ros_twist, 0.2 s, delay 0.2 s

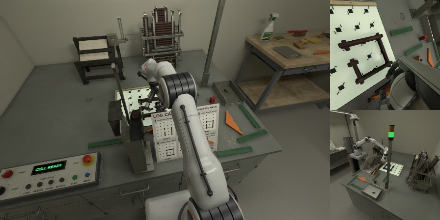R 693 79 900, -45 42 -79, 28 -77 -57, 27, tips 23 33 155, 23 100 157, 8 62 105, -14 57 94, -30 56 84. Base. Head -12 47. Camera 21 140 1641, 67 -14 -73, -21 -98 0

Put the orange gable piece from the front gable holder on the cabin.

twist: {linear: {x: -0.062, y: -0.027, z: 0.007}, angular: {x: -0.33, y: 0.32, z: -1.26}}
gripper: {position: 0.027}
thumb: {thumb_x: 0.000, thumb_y: 0.000, thumb_z: 0.000}
index: {index_x: 0.000, index_y: 0.000, index_z: 0.000}
middle: {middle_x: 0.000, middle_y: 0.000, middle_z: 0.000}
ring: {ring_x: 0.000, ring_y: 0.000, ring_z: 0.000}
little: {little_x: 0.000, little_y: 0.000, little_z: 0.000}
cmd_vel: {linear: {x: 0.000, y: 0.000}, angular: {z: 0.00}}
head: {pan: 0.00, tilt: 0.00}
